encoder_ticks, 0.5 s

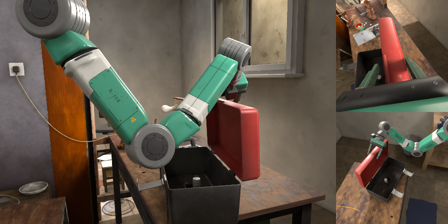R joints 114 27 -28 111 54 -101 133, 142 -507 325, 66 -26 -70, -25 -96 13, 72. Torso joints 216. Base. Camera -638 -32 429, 94 -32 -14, -33 -94 -3
3340,2355,1731,3315,2658,898,3565,72,216,0,0,2048

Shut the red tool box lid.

3361,2108,1678,3580,2431,960,3387,72,216,0,0,2048
